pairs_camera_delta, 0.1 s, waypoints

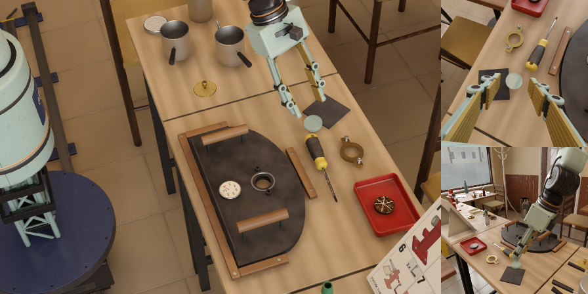R 213 -118 1819, 40 78 48, -81 55 -23, 64. Camera 1411, -6 -64 -76

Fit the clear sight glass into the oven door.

position x=+2 y=+0 z=+0 rotation rx=+0.9 ry=+2.4 rz=+3.4
